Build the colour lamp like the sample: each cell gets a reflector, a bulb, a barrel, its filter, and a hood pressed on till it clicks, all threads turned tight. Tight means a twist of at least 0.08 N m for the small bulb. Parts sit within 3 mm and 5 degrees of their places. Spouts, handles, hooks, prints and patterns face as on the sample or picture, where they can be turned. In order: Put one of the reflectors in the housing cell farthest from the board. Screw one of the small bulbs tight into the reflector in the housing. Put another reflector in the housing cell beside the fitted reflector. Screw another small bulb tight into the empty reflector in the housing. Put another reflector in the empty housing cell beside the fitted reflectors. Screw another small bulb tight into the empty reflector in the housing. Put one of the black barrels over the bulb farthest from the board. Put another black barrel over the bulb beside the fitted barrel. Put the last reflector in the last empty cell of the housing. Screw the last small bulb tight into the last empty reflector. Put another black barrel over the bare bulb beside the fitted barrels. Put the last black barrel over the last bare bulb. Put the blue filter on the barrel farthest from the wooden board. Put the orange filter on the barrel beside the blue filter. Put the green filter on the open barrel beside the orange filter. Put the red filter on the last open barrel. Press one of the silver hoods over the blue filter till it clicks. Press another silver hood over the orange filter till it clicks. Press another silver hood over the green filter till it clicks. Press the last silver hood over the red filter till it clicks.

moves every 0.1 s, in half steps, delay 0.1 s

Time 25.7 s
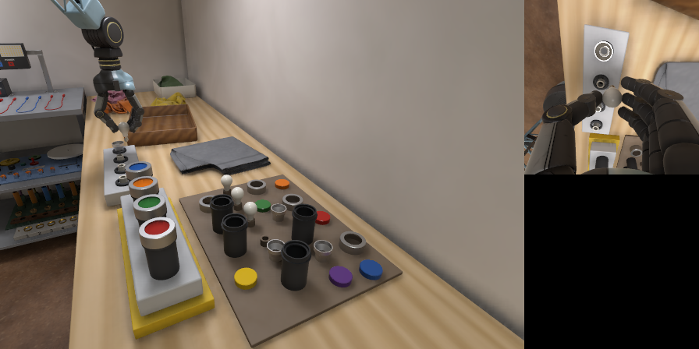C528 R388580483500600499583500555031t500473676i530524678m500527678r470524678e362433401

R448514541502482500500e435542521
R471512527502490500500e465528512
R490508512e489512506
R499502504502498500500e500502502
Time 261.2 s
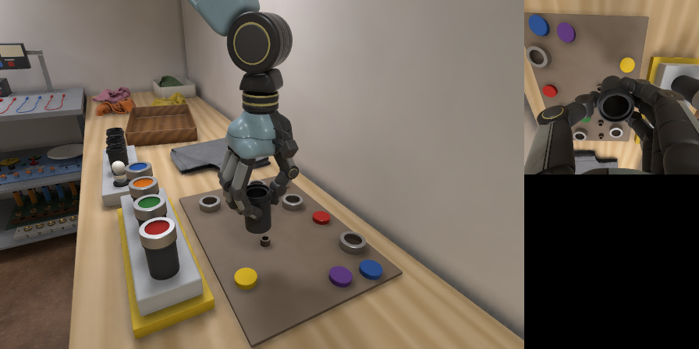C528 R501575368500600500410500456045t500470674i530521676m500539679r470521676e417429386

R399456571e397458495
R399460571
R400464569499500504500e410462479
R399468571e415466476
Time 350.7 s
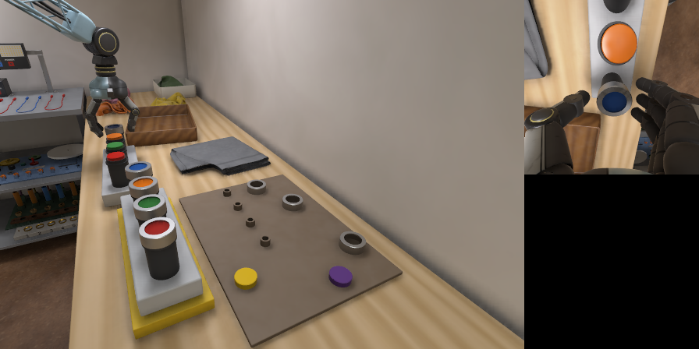C528 R377586494496600498409495458082t500449675i530549678m500555678r470549678e329458409

R502472498t500499500
R513448494m500499500
R527430489m500498500
R550428481m500497500
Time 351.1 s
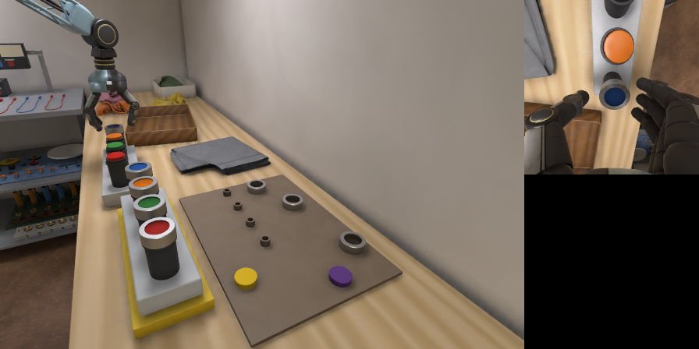C528 R378579493496600498409495458082t500448676i530550678m500554678r470550678e329455408

R570440472m500497500
R590466464500500500500m500497500e544464492
R601488460500500498500e551474501
R605506458
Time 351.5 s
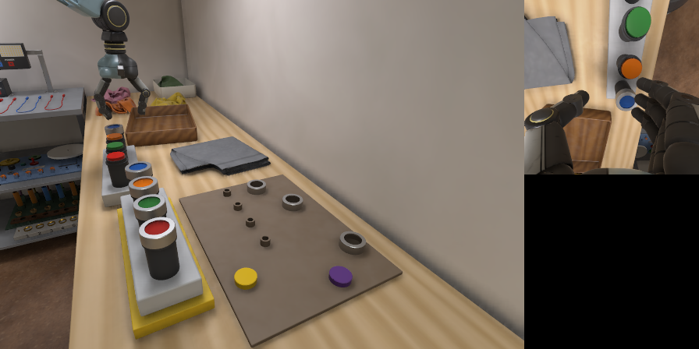C528 R393568487496600499410496458079t500448676i530550678m500551678r470550678e335446405

R603518458
R603526460
R603526460500500498500
R603528458
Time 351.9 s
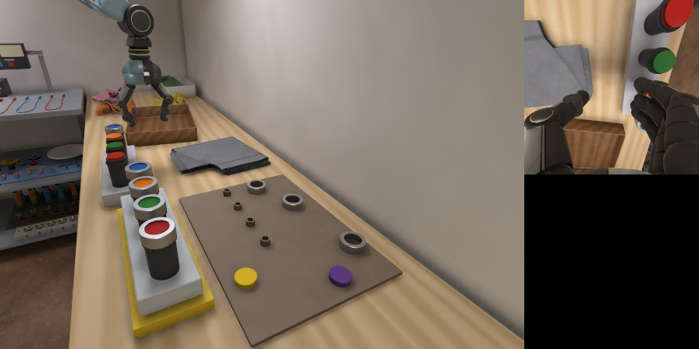C528 R415572479496600499409496458079t500448676i530550678m500551678r470550678e346444407

R601530458
R601530460500500498500
R603530460
R603528458
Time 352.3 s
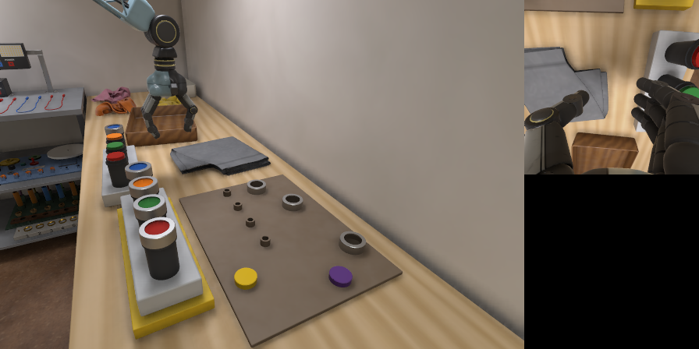C528 R436578470497600499409497458079t500448676i530550678m500551678r470550678e358446411

R603528458500500498500
R601530460e571514511
R599530459
R601530460502502498500
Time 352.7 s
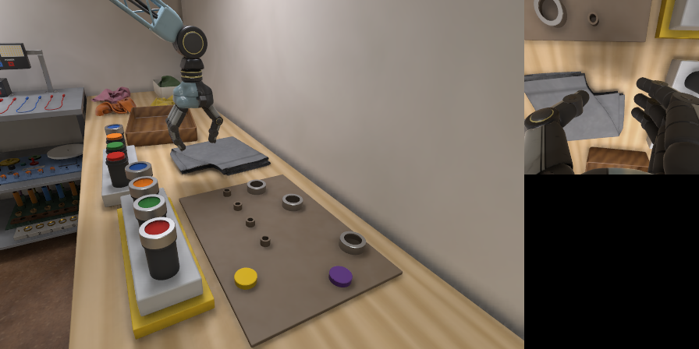C528 R456584462498600499410498457079t500448676i530550678m500551678r470550678e373450414

R603532460
R601534460500500498500
R599536459
R599536461500500498500
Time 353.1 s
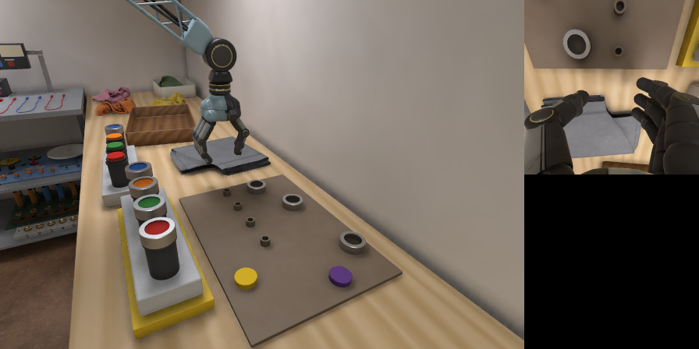C528 R478591453498600499409498458079t500448676i530550678m500551678r470550678e389455416

R597540461
R588542463503500496500
R575542469
R551536479
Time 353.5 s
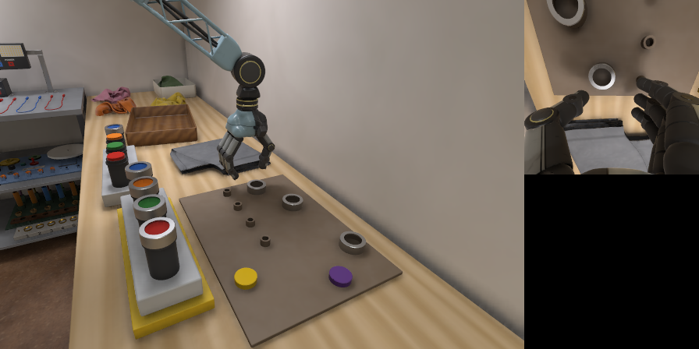C528 R496600445499600500409499458079t500448676i530550678m500551678r470550678e405464416

R528528489e531518498
R509516496
hold
hold
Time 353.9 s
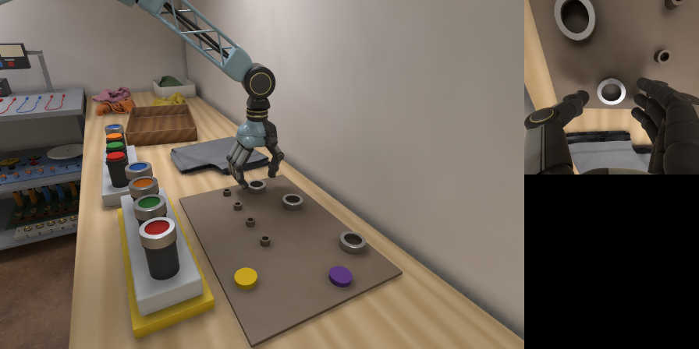C528 R502604443500600500409500458079t500448676i530550678m500551678r470550678e412468416

hold
hold
R500510500t500504500i500496500m500497500r500496500
R500522500t500507500i500493500m500493500r500493500
R500532500t500510500i500490500m500490500r500490500
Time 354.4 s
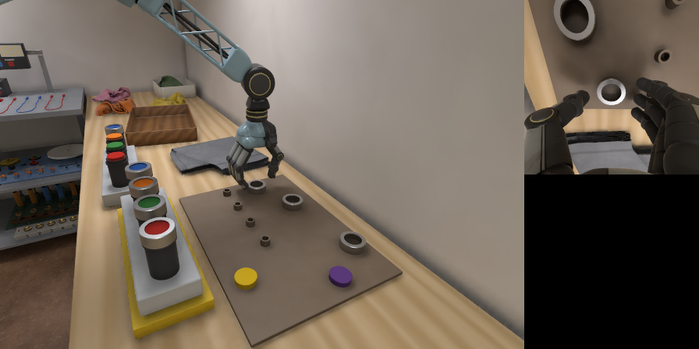C528 R502606443500600500409500458076t500450676i530548678m500549678r470548678e412468416

R500530500t500512500i500489500m500489500r500489500
R500522500t500512500i500489500m500489500r500489500
R500514500t500512500i500488500m500488500r500488500
Rt500499500i500488500m500500499r500488500
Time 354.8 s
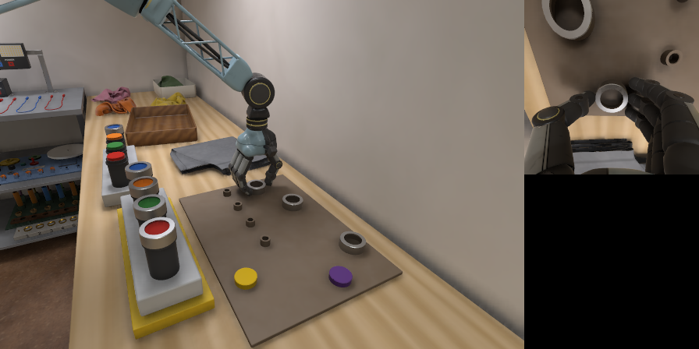C528 R502611443500600500409500458054t500461676i530536678m500539679r470536678e413472417

R498506500t500511497i500497499m500492498r500497499
Rt500525492i500493497m500485496r500493497
Rt500536487i500489496m500479495r500489496
Rt500533488m500477495
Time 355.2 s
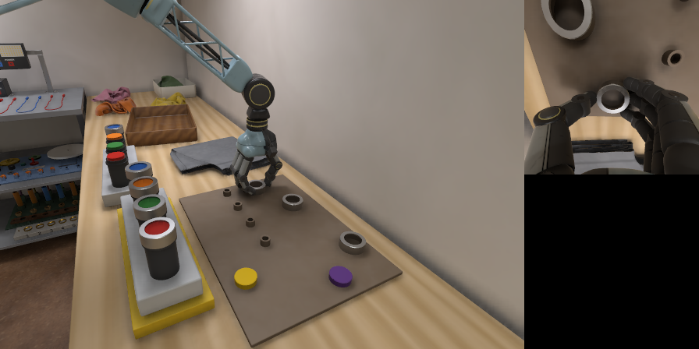C528 R502611443500600500409500458052t500465675i530526676m500541678r470528677e413472417

Rt500533488i500490497m500471494r500486496
R498500500
R496490501
R491474502m500470493
R475450505
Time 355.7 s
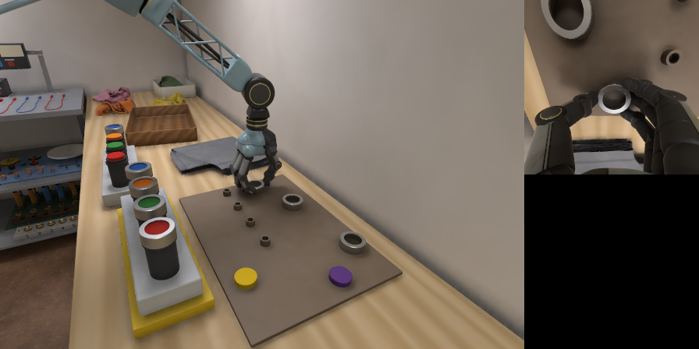C528 R502610443500600500409500458051t500466675i530525676m500542678r470528677e413472417

R455432510
R432430518
R414436523498500502500
R400450526e420448491
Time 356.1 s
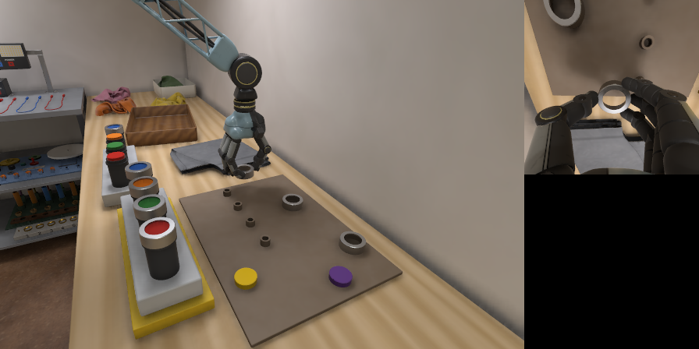C528 R491597446500600501409500458051t500466675i530525676m500541678r470528677e404462416

R395458527
R393466529
R393468529
R391472529
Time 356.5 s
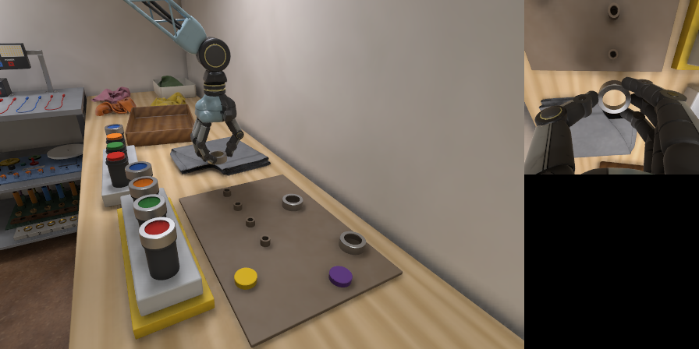C528 R470589452500600500409500458051t500466675i530525676m500541678r470528677e387452414

R391474529499500504500
R391474529
R393476529
R391474529498500502500
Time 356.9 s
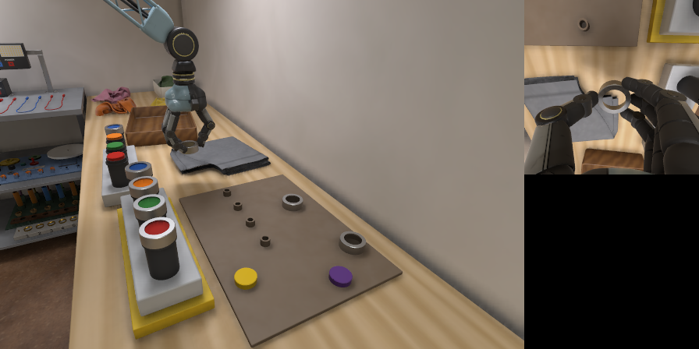C528 R447583458499600500409499458051t500466675i530525676m500541678r470528677e370446411

R391476529
R391476529e433478476
R391476529500500502500
R391478529
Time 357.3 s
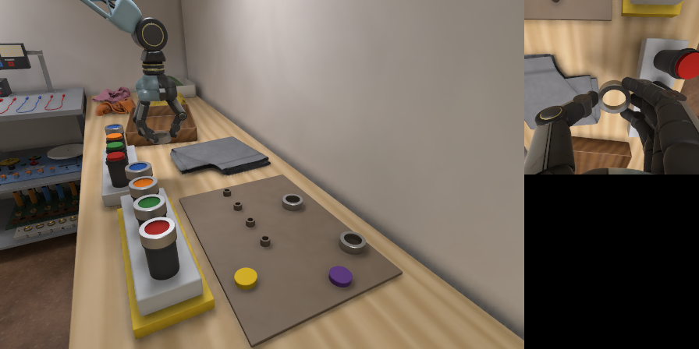C528 R425578464498600499409498458051t500466675i530525676m500541678r470528677e354442407

R391480529
R389482528
R391486529500500502500
R400494526
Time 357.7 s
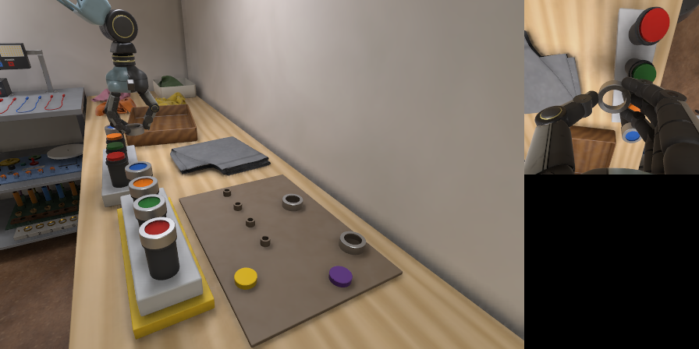C528 R402574470498600499409498458051t500466675i530525676m500541678r470528677e340439402

R414502523
R440510515500500502500
R466516510
R489512504
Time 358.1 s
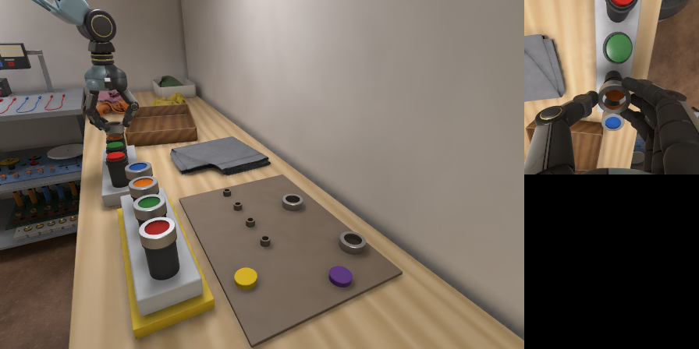C528 R387575474497600498409497458051t500466675i530525676m500541678r470528677e331441399

hold
hold
hold
R500500500
hold
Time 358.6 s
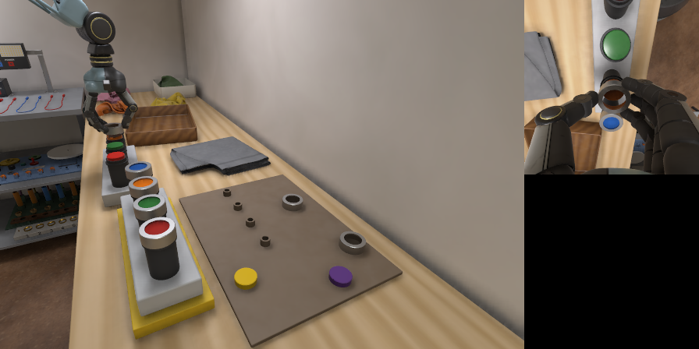C528 R386576474497600499409496458051t500466675i530525676m500541678r470528677e330442399

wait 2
R500508500
R500516500
R500522500498500502500
R502522500
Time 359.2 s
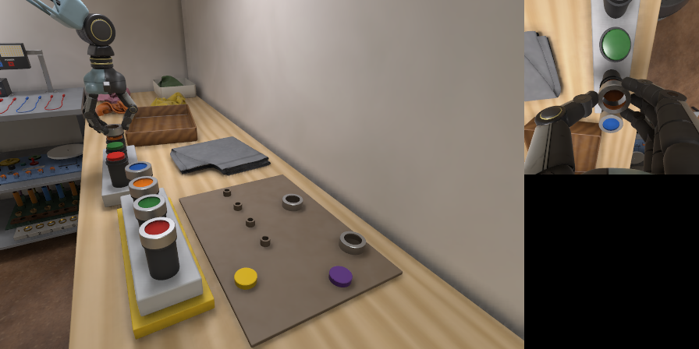C528 R386578474497600499409496458051t500466675i530525676m500541678r470528677e330442400

R502518500
R500514500
R498510500
R498510500
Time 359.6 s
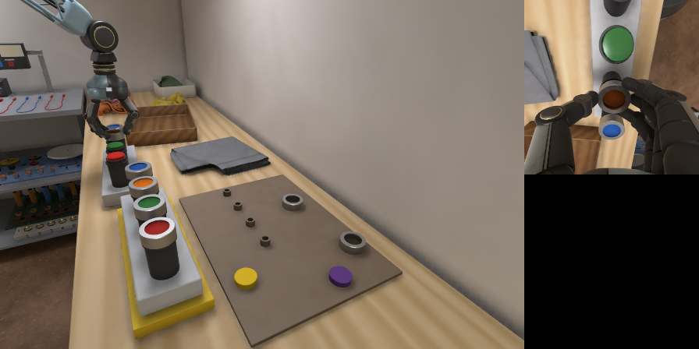C528 R386582474496600498409495458051t500466675i530525676m500541678r470528677e331445402

R500506500
hold
hold
hold
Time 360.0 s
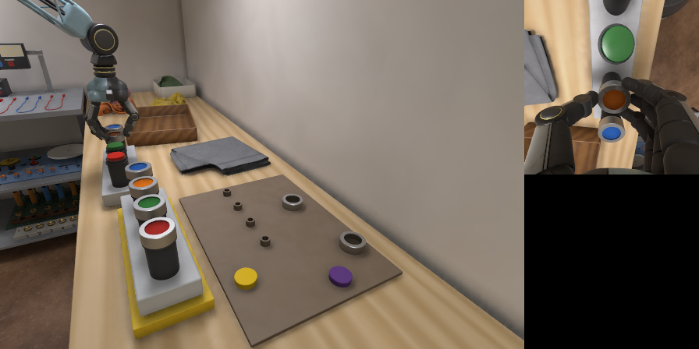C528 R386583474496600498409495458051t500467675i530525676m500541678r470528677e331446403

R500504500
R500508500
R500512500
R500516500
R500520500t500531489m500469492r500485495
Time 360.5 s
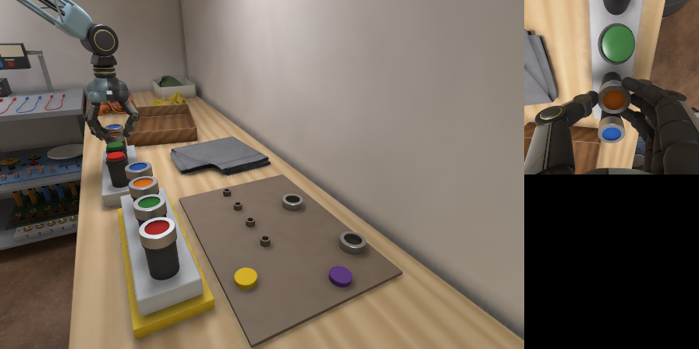C528 R386584474496600498409496458051t500467675i530525676m500542678r470528677e331446403

R500524500
R498526500t500532487i500490497m500473494r500487496
R498530500
hold
